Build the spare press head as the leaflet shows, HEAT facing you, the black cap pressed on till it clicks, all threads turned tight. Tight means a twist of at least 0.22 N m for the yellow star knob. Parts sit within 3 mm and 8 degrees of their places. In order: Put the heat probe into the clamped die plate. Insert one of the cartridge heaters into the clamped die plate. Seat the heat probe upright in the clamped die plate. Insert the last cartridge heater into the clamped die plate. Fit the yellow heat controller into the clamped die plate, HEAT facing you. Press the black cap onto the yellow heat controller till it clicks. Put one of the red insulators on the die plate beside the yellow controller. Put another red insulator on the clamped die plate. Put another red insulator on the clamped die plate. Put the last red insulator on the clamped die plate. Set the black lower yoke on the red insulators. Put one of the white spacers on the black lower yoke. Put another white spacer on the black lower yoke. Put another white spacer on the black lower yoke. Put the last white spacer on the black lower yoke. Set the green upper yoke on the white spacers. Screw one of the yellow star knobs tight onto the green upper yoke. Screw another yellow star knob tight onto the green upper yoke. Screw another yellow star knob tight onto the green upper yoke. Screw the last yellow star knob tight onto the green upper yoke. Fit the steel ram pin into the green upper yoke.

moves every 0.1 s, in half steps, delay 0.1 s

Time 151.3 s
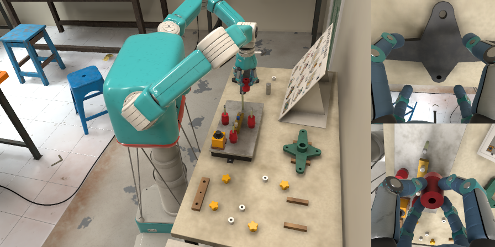C541 R538689528500600500563500422025t500480622i518500623m500519623r479500622e509615464 L548729605500600500550500414095t500554623i554500623m500446623r446500623e503648655

R493516520
hold
hold
hold
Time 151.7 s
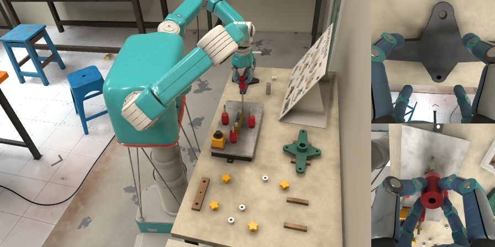C541 R536693535500600500563500422025t500480622i518500623m500519623r479500622e510617470 L548729605500600500550500414095t500554623i554500623m500446623r446500623e503648655

hold
hold
hold
R498498499
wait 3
R500506500503500500500
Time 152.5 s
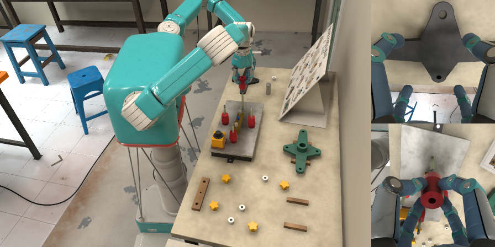C541 R536693534500600500563500422025t500480622i518500623m500519623r479500622e510617470 L548729605500600500550500414095t500554623i554500623m500446623r446500623e503648655

R498514499506500499500
R498516499
R497512500503500500500
R499512502m499483491r516499492
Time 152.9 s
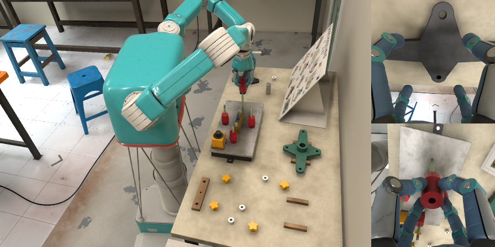C541 R536696534501600503563502422025t500480622i518500623m500519623r479500622e511618468 L548729605500600500550500414095t500554623i554500623m500446623r446500623e503648655

R498510499
R498508499
R497506500
R497504500
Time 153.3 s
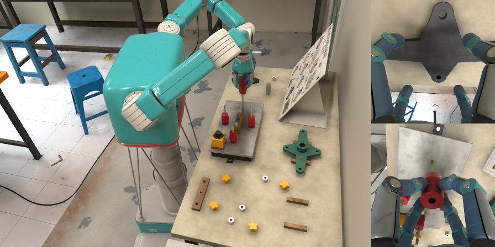C541 R536698534501600503563502422025t500480622i518500623m500519622r479500622e511619468 L548729605500600500550500414095t500554623i554500623m500446623r446500623e503648655

R498504499
hold
hold
hold
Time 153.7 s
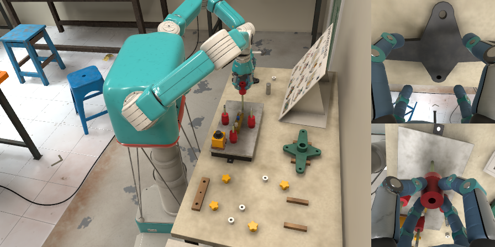C541 R536700534501600504563502422025t500480622i518500623m500519622r479500622e512619468 L548729605500600500550500414095t500554623i554500623m500446623r446500623e503648655

hold
Re509514492
Re517524485
R500504497
R498512499
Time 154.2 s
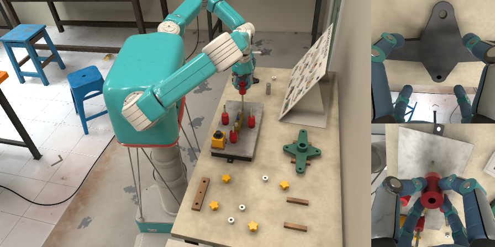C541 R536700534500600503563502422025t500480622i518500623m500519622r479500622e513622467 L548729605500600500550500414095t500554623i554500623m500446623r446500623e503648655

R497526500497500500500
R499542504493500500500
R499552504493500500500
R499558502
